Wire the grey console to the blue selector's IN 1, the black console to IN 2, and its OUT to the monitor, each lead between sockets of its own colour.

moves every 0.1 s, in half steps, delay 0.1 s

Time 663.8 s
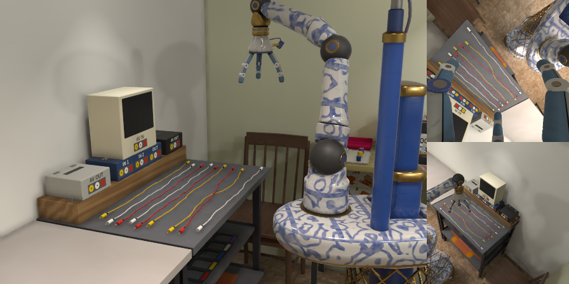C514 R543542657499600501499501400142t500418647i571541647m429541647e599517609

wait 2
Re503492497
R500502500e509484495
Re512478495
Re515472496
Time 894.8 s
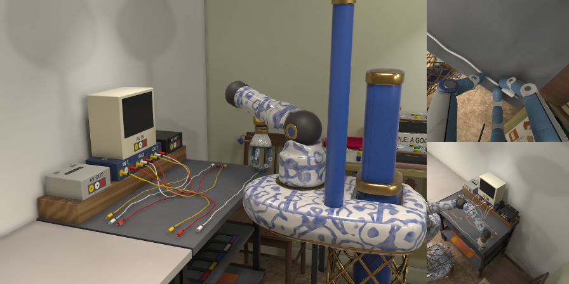C514 R549645709494599484534517592022t500466647i510506647m490506647e524556649

Rm501502501
R500502500m501502500
Ri500500501
Rm500502499
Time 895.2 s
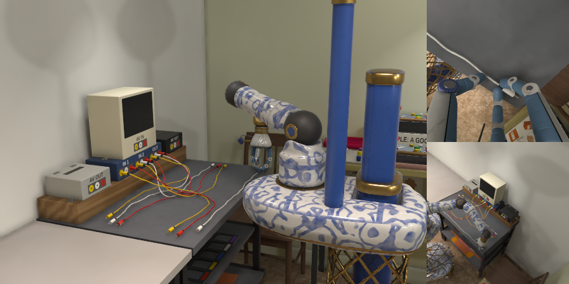C514 R549645709494599484534517592022t500466647i511506646m491506647e524556649

hold
R500502500i499499501m498502500
Ri498499501
Rm498501501
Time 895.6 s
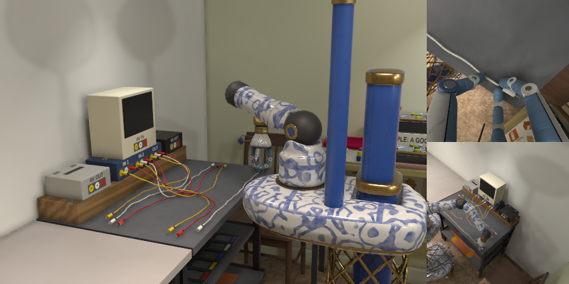C514 R549645709494599484534517593022t500466647i510506647m489507646e524556649

Rm500499500
Ri501500500
Ri502502500m502497501
Ri501501500m511493494
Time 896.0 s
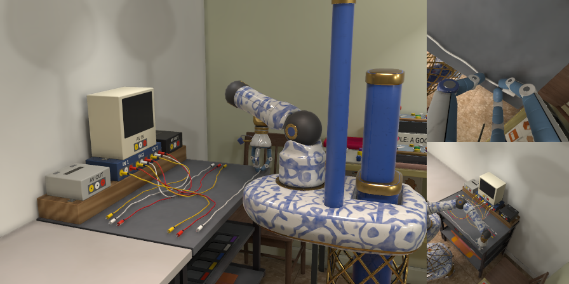C514 R549645709494599484534517593022t500466647i509505647m489506647e524556649

Ri489494493m513492492
R500502500i486492492m510494493
Rm506498497
Ri489497494m504502499
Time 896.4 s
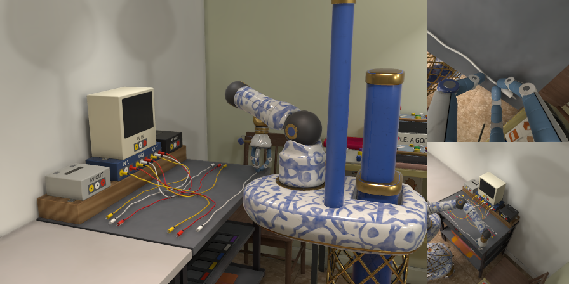C514 R549646709494598484534517592016t500466647i507501645m493499643e524556649

Ri491498495m505504499
Rm505504499
Ri493498496m505504499
Rm504504499
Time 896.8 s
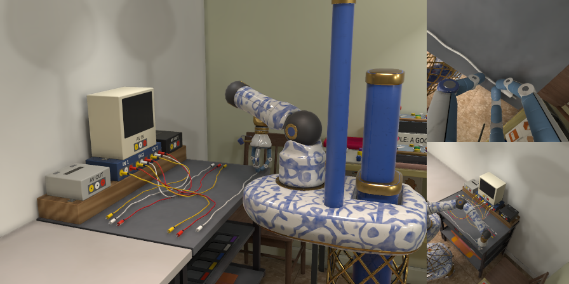C514 R549645709494598484534517592016t500466647i506501644m492501644e524556649

Ri494498497m504503499
hold
hold
R500480500
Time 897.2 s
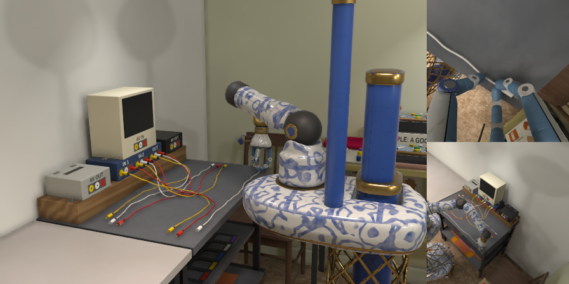C514 R549645709494598484534517592016t500466647i506501644m492502644e524556649

R496458498500498500500
R481442484500492500500
R462436470502484499500e464456459
R442438458504476499500e450452442
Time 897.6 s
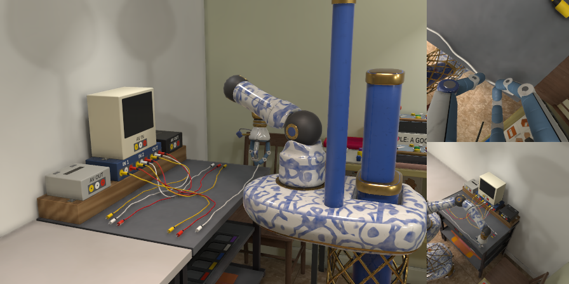C514 R545634706495599485528516595016t500466647i506500644m493503645e520548643

R430446448504468499500m503500499e445452431
R429454447504464499500m503498499
R429462447504464499500i495500498
R430466448504466499500
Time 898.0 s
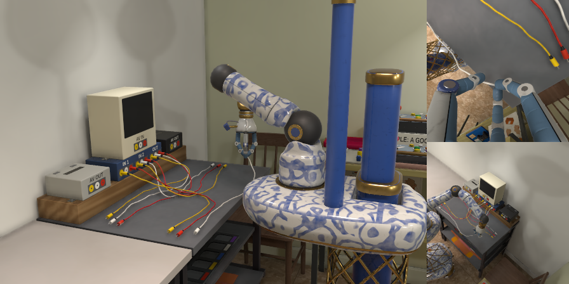C514 R529623694499599488502512599015t500466647i504499643m493504645e509537627

R434468451504466499500
R434472451504464499500e475472432
R448480460503472501500e480484446
R475490481500486500500e491494477
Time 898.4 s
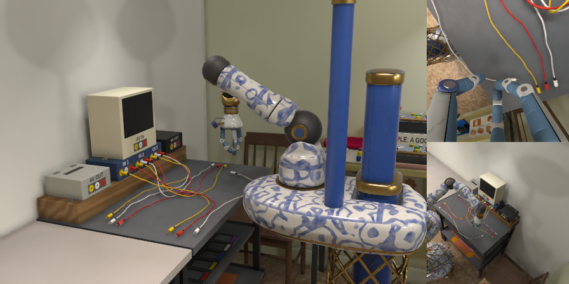C514 R516617684502600493478508597015t500466647i504499643m492503645e503530612

hold
hold
R500500500500500500500
hold
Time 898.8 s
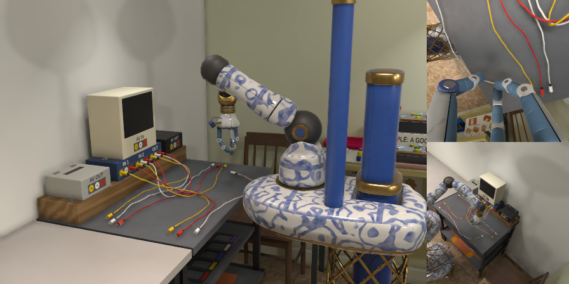C514 R515617684502600492476508597015t500466647i504499643m492503645e503530612

hold
Ri506507503m497502501
hold
hold
Rm499501501
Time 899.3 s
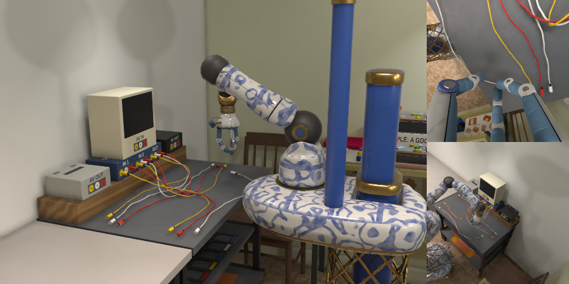C514 R515617684502600492476508597020t500466647i508504646m490505646e503530612

hold
hold
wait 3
R504508512500492500500
R507518524497482499500
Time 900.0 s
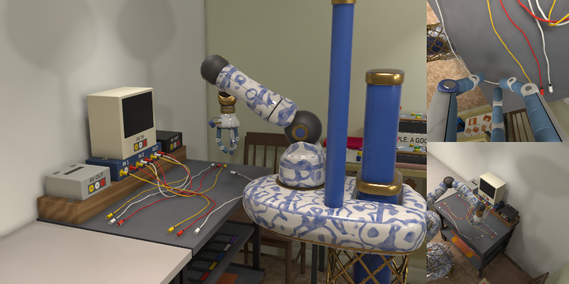C514 R515618685502600492474508596022t500466647i510506646m490506647e503531613

R511524534494476499500
R512526538494470499500
R513528540496466498500
R512528538495466496500
